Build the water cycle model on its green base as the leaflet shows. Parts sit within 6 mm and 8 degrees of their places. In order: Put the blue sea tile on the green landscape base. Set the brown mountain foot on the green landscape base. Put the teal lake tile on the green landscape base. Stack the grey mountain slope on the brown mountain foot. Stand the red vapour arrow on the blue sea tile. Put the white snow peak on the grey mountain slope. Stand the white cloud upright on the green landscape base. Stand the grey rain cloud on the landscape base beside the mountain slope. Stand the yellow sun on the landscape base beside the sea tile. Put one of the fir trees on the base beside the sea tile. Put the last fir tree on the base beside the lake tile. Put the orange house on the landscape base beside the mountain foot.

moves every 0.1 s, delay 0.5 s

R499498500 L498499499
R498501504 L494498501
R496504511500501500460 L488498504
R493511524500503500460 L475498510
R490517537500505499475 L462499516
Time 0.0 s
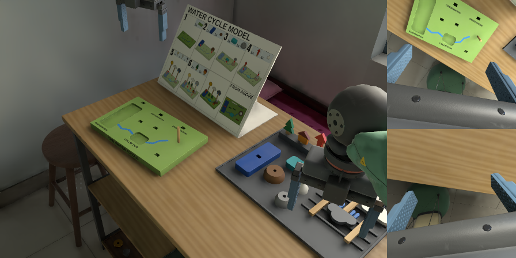C540 R556636353500600500588500452110e582598230 L468614487500600500588500452110e347577451

R488522545500506499500 L453499520
R487523548500506500500 L450499521
R488524550501506500500e502501557 L448498521e469504497
R489523549501506500500e500501555 L449499520
R489523549501507500500 L449498520
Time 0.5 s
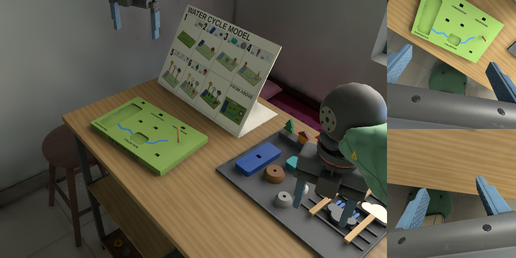C540 R555639360500600500586500449064e584598236 L461614490500600500588500452110e343578451

R488524550500507500500 L449498521
R488524549500506499500 L450499522
R488524549501506499500 L450499522
R488524549501506500500e489509556 L449499521e477506494
R488524549501506500500 L448498520e480504495
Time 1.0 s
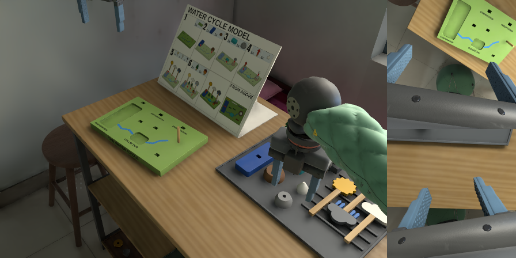C540 R550652385500600500580500440064e586598261 L436615502500600500588500452110e324580450

R489524549501507499500 L448498520e480505494
R489524550501507499500 L449498521e484504495
R490524548501506500500 L452499520
R490524548501506500500 L453498520
R492519539501505500500 L461498516
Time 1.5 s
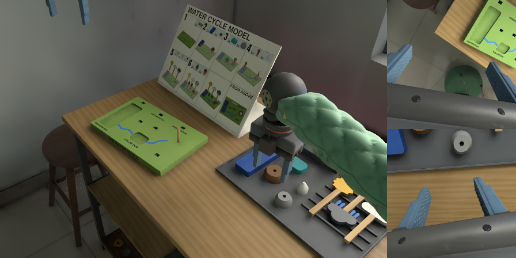C540 R545666412499600499573500431064e583602288 L410615514500600500588500452110e307582446

R494512527501503500500 L473498510
R498505513501502500500 L487498504
R500501504 L495497500
L500497498
hold
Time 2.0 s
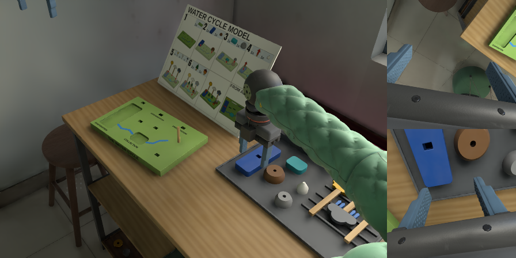C540 R540679438500600500564500423064e575607314 L385615526500600500588500452110e294584442

hold
hold
hold
R500497498 L501497497
R501497497
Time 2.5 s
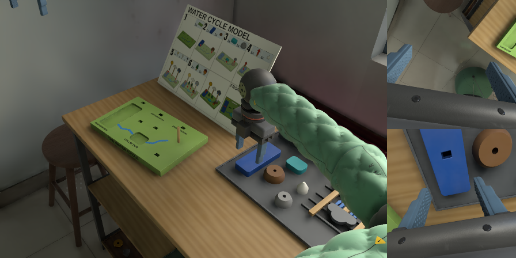C540 R539682443500600500562500422064e572610321 L379615529500600500588500452110e290585441

L501496497
hold
hold
R501504499
R501509499
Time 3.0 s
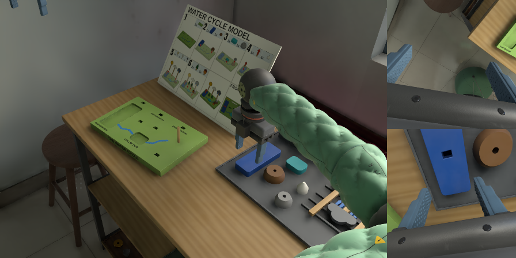C540 R539681443500600500562500422064e572610321 L379615529500600500588500452110e290585441

R501517499
R501521498
R501519498
R501512499500500500500
R500505499
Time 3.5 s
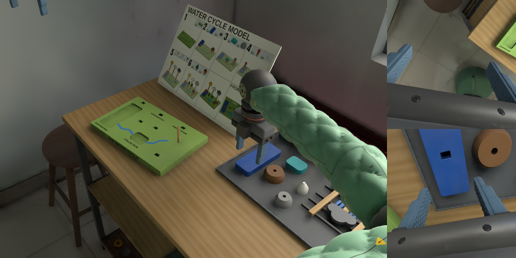C540 R539683443500600500562500422064e572610321 L379614528500600500588500452110e290585441

R500501499
hold
R500499499500500500480
hold
hold
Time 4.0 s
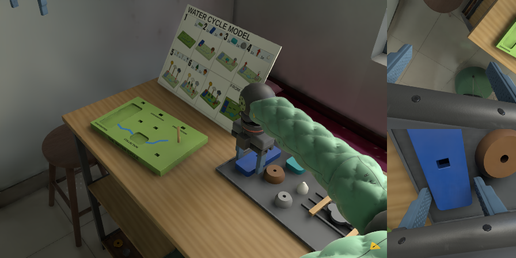C540 R540692443500600500562500422064e571614321 L380614528500600500588500452110e290585441

hold
hold
hold
R500494499
R500486499
R496474501
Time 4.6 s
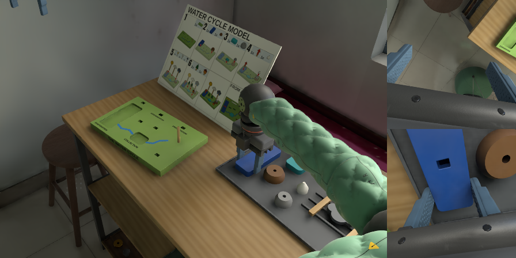C540 R539692443500600500562500422053e571615321 L380614528500600500588500452110e290585441

R488461504e494483512
R477455509501499500500e490481519
R467460514
R458467518501498500500
R454476520501498500500
R453482521501498500500
R451487521501498501500
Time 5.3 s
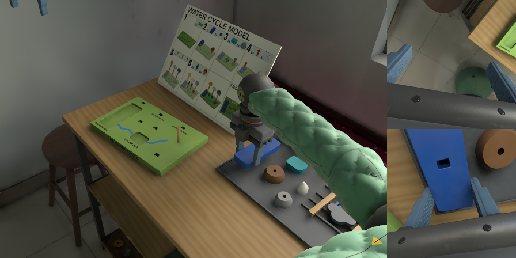C540 R537683444500600500562500422053e571610322 L380614528500600500588500452110e290585441

R450490521501498501500
R449493521502498500500
R448495522502498500500e466500539
R449497522501498500500
R450498521501498501500
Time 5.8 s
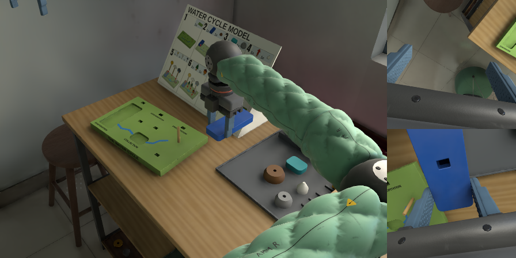C540 R516668454500600501565501424053e563603335 L379614529500600500588500452110e291585441

R449500521502498501500
R450501522502498501500
R449501522502498500500
R449503522502498500500
R449505521502498500500
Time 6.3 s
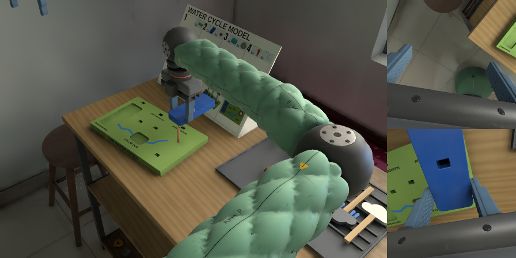C540 R490665467500600503567502426053e549602353 L379614529500600500588500452110e290584441

R451509521501498500500
R452512520501498500500
R456519518502498501500
R462527516502498501500
R474529511 L501498498
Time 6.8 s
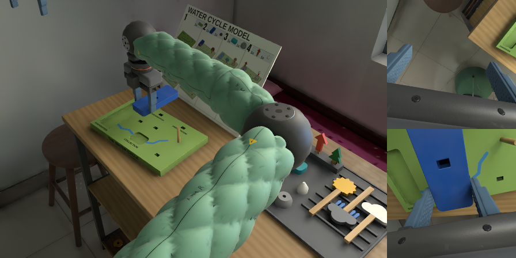C540 R463667480499600505570504429053e531604369 L379614529500600500588500452110e291584441

R487524505
R497514500
R500505498
hold
hold
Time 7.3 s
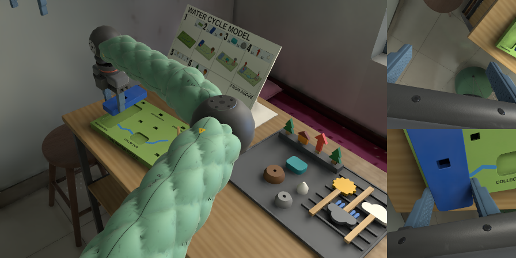C540 R439676491498600506573506431053e511610381 L379614529500600500588500452110e291584441

hold
R500500499
R500502499
R501503498
R501503498
